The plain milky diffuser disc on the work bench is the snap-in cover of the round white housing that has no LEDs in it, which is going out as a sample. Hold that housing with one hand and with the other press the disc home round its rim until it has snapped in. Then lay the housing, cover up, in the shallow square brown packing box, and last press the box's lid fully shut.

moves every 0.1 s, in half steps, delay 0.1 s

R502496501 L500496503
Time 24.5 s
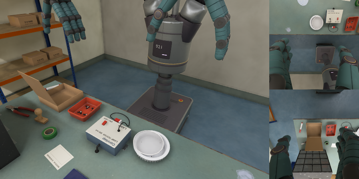C532 R409554461500600500585500447202t500381732i537616735m500616735r463616735e456430557 L542539382500600500415500553202t500620732i537383734m500383734r463383734e597423476

R502496501i500504499r500504499
Ri500517493r500517493
Ri500527487r500527487
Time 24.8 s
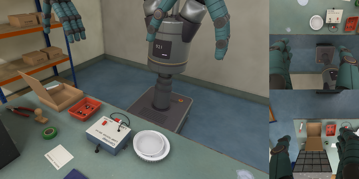C532 R409554461500600500585500448202t500381732i537617735m500616735r463617735e456430557 L542539382500600500415500553202t500620732i537383734m500383734r463383734e597423476

Ri500537478r500537478 L503496503
Ri500526483r500526483
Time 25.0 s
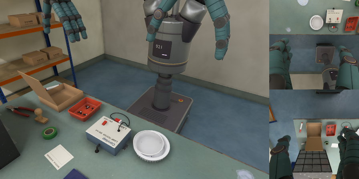C532 R409554461500600500585500448202t500381732i537632728m500616735r463632728e456430557 L542539382500600500415500553202t500620732i537383734m500383734r463383734e597423476

Ri500519485r500519485
Ri500510492r500510492
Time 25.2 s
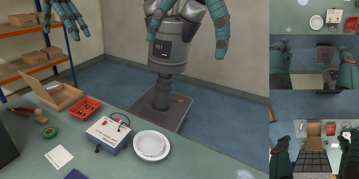C532 R409554461500600500585500448202t500381732i537654715m500616735r463654715e456430557 L542539382500600500415500553202t500620732i537383734m500383734r463383734e597423476

hold
Rt500501500
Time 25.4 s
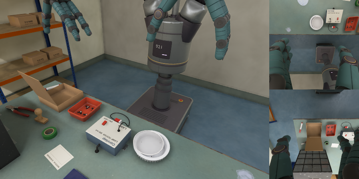C532 R409554461500600500585500448202t500380732i537662708m500616735r463662708e456430557 L542539382500600500415500553202t500620732i537383734m500383734r463383734e597423476

R507500498497498500500t500506500m500494500 L502502501
R516504490497496500500t500512500m500489500 L501510498
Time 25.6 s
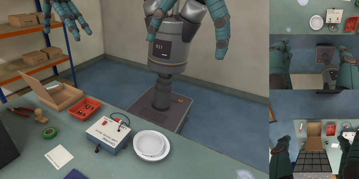C532 R409554461500600500585500448202t500381732i537665706m500616735r463665706e456430557 L542539382500600500415500553202t500620732i537383734m500383734r463383734e597423476

R535514474494490500500t500511500m500489500 L501524493
R555526457490484499500t500509499m500489499 L499538486500502500500
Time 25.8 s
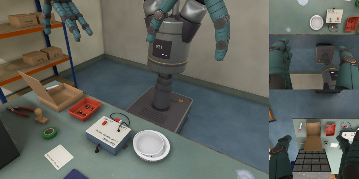C532 R410554460500600499586499449195t500387732i537664707m500610735r463664707e456430557 L542540382500600501415500553202t500620732i537383734m500383734r463383734e597423475

R571534445487478500500t500507499m500496499 L497556482
R579538438484476500500m500497500 L497568479502502501500
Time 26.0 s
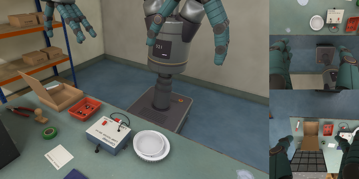C532 R415557456501600496588497453181t500393732i537664707m500603735r463664707e457430556 L542544380500600501415500553202t500620732i537383734m500383734r463383734e596425473

R584540435483476499500t500500501i500499501m500493501r500499501 L497576476502502501500
R583542436481476497500t500498500i500499500m500499500r500500499 L498578475500502500500
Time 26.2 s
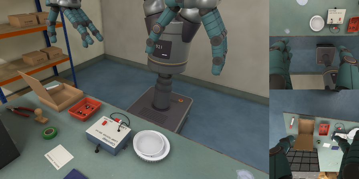C532 R423561449501600491592495462175t500397732i537664707m500600734r463664707e458431554 L541551378500600502416499554202t500620732i537383734m500383734r463383734e594430470

R584540435481474497500t500499500m500499500r500500499 L495580475500502500500
R581540435481474497500t500503500i500502498m500503500r500502498 L495580475500502500500
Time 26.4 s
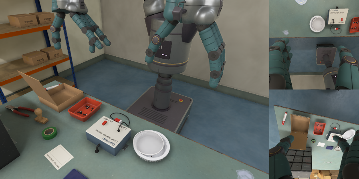C532 R432566442503599486595493470173t500395732i537663708m500596735r463663708e458432552 L541560375500600503416499555202t500620732i537383734m500383734r463383734e592435466

R583540434481476497500i500504497r500504496 L496580473500502500500
R581542435481476497500i500504496m500501500r500504496 L495580475499502502500
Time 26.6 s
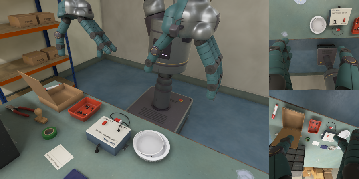C532 R441571434505598481598491480173t500396732i537658712m500598735r463659711e458434549 L540569372501600504417498555202t500620732i537383734m500383734r463383734e590441462

R583542436481474497500i500504496r500506494 L495580475499502502500
R580540437481474497500r500504496 L497580476499502502500
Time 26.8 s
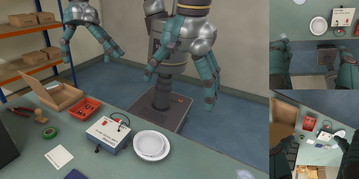C532 R449575427507597476599490489173t500398732i537661709m500599735r463659711e458437546 L540577369501600505417498556202t500620732i537383734m500383734r463383734e587448458

R581540435481476497500r500504496 L495578475499502502500
R580542434481476497500r500504496 L495578475499502502500
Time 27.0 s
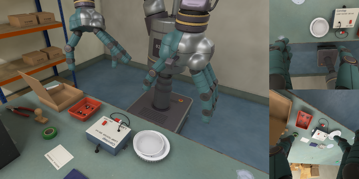C532 R458580420510595471599489499173t500398732i537663707m500599735r463658712e458441542 L539586366501600506418497557202t500620732i537383734m500383734r463383734e586456454

R580544434481476497500r500504496 L495580475499502502500
R578544435480476496500r500504496 L495580475
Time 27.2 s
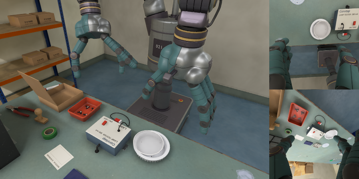C532 R466585413513594467599489508173t500398732i537664707m500599735r463657713e457446538 L539595363501600507418497557202t500620732i537383734m500383734r463383734e584463451

R578546435480476496500r500504496 L495580475498502499500
R578546435480476496500r500504497 L492578475
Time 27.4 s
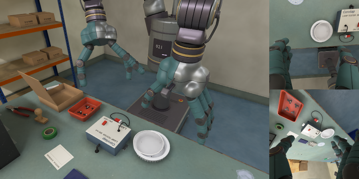C532 R475589406517592464598489518172t500398732i537664707m500599735r463655714e457451534 L539604361501600508419496558202t500620732i537383734m500383734r463383734e582472448

R577548434481476497500 L494570479499502502500
R576550438481476497500 L497560482499502502500
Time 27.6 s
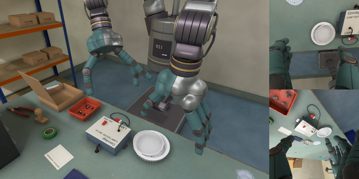C532 R483594398522589460596489527172t500398732i537664707m500599735r463654715e457459529 L538612358501600508419496558202t500620732i537383734m500383734r463383734e580483446

R577550437481476497500r500506494 L499540486
R574552437481478497500r500506494 L497526495
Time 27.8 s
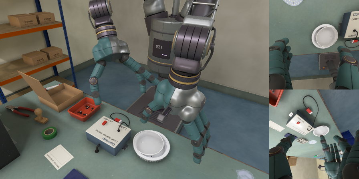C532 R491600391526587458593490537172t500398732i537664707m500599735r463657713e457467524 L538619355501600509419495559202t500620732i537383734m500383734r463383734e579492445

R573556439481478497500r500506494 L497508497
R572556440480478499500r500507494 L499500502
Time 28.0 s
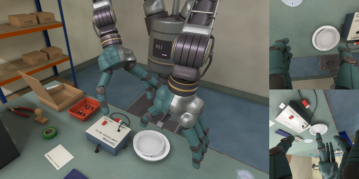C532 R500605384530585456589492545172t500398732i537664707m500599735r463657713e458477520 L537623354501600509420495559202t500620732i537383734m500383734r463383734e578497444

R568556442481480497500
R564554447481482497500
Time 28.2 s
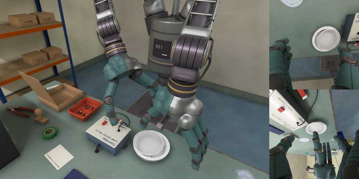C532 R507611378535582454584494553172t500398732i537664707m500599735r463658712e460487515 L537623354501600508420496559202t500620732i537383734m500383734r463383734e578498444

R549544458484488497500r500503497
R533528473488492498500 L499496507
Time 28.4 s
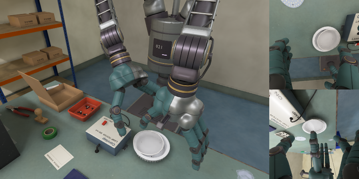C532 R515617372539580454580496560172t500398732i537664707m500599735r463663708e462499512 L537623353501600508420496559202t500620732i537383734m500383734r463383734e578497444

R516512487
Rr500504496
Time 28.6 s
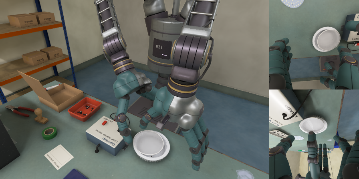C532 R519621368541578452578497563172t500398732i537664707m500599735r463661709e464505510 L537623353501600508420496559202t500620732i537383734m500383734r463383734e578497445

R499496502496502499500
hold
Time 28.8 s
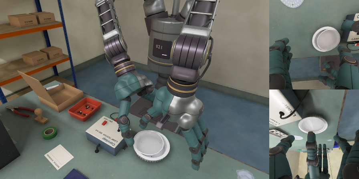C532 R520622367541577452578498563172t500398732i537664707m500599735r463660710e465507509 L537623354501600508420496559202t500620732i537383734m500383734r463383734e578497445

R497496503r500505495
hold
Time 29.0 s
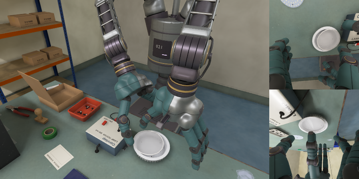C532 R519622367541577451578498563172t500398732i537664707m500599735r463661710e464507510 L537623354501600508419496559202t500620732i537383734m500383734r463383734e578497445

hold
hold
Rr500506495 L500494506
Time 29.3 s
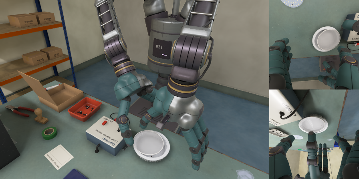C532 R519622367541576451578499563172t500398732i537664707m500599735r463660710e464507510 L537623354501600508419496559202t500620732i537383734m500383734r463383734e578497445

R499492504 L499492507
R498490506r500504497 L499490507
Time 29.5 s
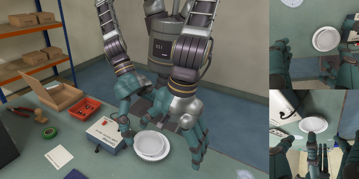C532 R519622367541576451578498563172t500398732i537664707m500599735r463661709e464507510 L537623354501600508420496559202t500620732i537383734m500383734r463383734e578497445

hold
Rr500498501 L500494506
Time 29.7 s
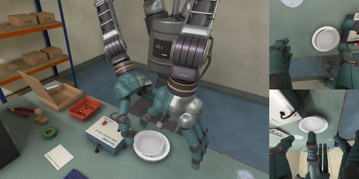C532 R519621367541576451578498563172t500398732i537664707m500599735r463666705e464506510 L537623354501600508420496559202t500620732i537383734m500383734r463383734e578496445

Rr500503497
Rr500506494
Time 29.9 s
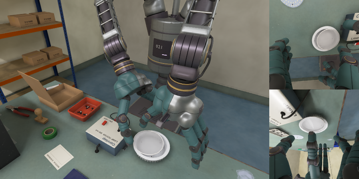C532 R519621368541576451578499563172t500398732i537664707m500599735r463660710e464506510 L537623354501600508420496559202t500620732i537383734m500383734r463383734e578496445

R502500501r500506494 L498500506
R503508500r500506495 L492508512
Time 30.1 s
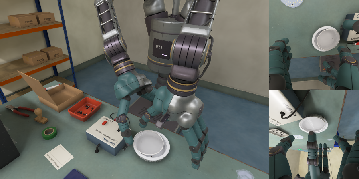C532 R519621367541576451578498563172t500398732i537664707m500599735r463660710e464506510 L537623354501600508420496559202t500620732i537383734m500383734r463383734e578496445

R505520497r500506494 L482524519
R506534490r500506495 L474540525
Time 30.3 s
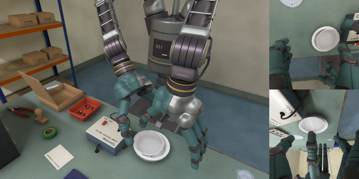C532 R519622367541577451578498563172t500398732i537664707m500599735r463660710e464507510 L536624355501600508419496559202t500620732i537383734m500383734r463383734e578496445

R509546487 L471546525
R509548489r500503497 L479542519
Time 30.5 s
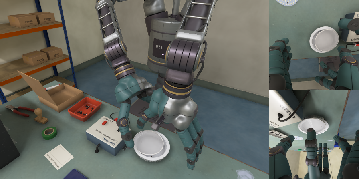C532 R520626366542577451578498563172t500398732i537664707m500599735r463662709e466511509 L534628357501600508419496559202t500620732i537383734m500383734r463383734e576498445

R506542492r500499500 L488532514
R503536497r500499501 L495522509
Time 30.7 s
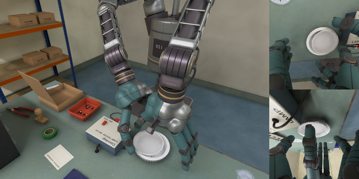C532 R521632364542577452577498563172t500398732i537664707m500599735r463665706e469517507 L531633359501600508419496559202t500620732i537383734m500383734r463383734e574501445

R502530501 L499510504
R499524504
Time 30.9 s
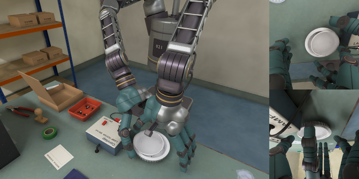C532 R521636364542577451577498563172t500398732i537664707m500599735r463664707e471521507 L531636359501600508419496559202t500620732i537383734m500383734r463383734e573503446

R499514504 L502498504
R499504504
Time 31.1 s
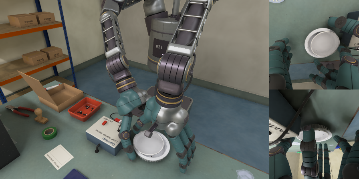C532 R521639364542577451578498563172t500398732i537664707m500599735r463664707e471523507 L530637359501600508420496559202t500620732i537383734m500383734r463383734e574504445

R500496503
hold
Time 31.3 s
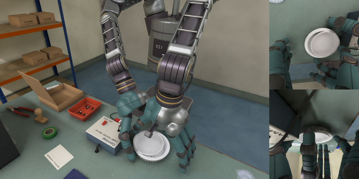C532 R521640364542576451578498563172t500398732i537664707m500599735r463664707e471524507 L530637359500600508420495559202t500620732i537383734m500383734r463383734e574504445

hold
hold
hold
